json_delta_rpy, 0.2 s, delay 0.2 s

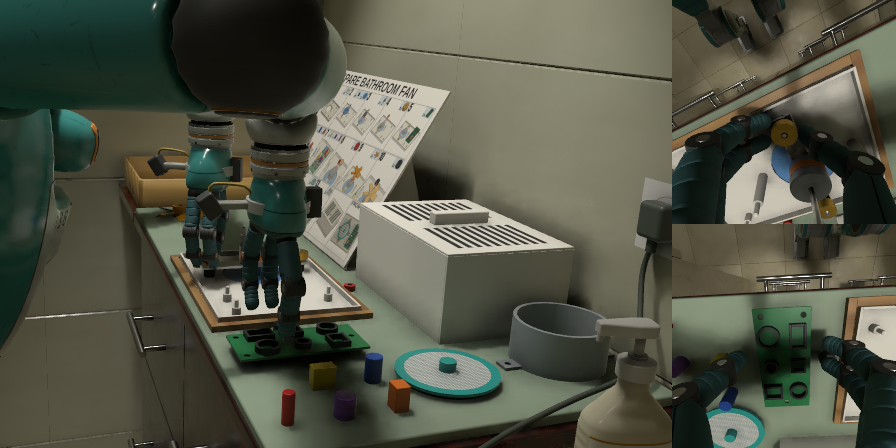R 355 -225 65, 0 0 -100, -1 100 0, 73, tips 0 -46 145, 12 45 147, -12 45 147. L 341 33 52, 1 0 -100, 48 88 0, 25, tips 0 22 146, 12 -20 147, -12 -20 146. Base. Camera 128 -963 362, 36 90 -25, 93 -35 6

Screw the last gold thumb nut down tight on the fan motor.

{"right": {"grip": 0.59}, "left": {"grip": 0.13, "thumb": {"thumb_x": 0.0, "thumb_y": 3.6, "thumb_z": -0.6}, "index": {"index_x": 0.0, "index_y": -0.3, "index_z": -0.1}, "middle": {"middle_x": 0.0, "middle_y": 4.9, "middle_z": 0.5}}}
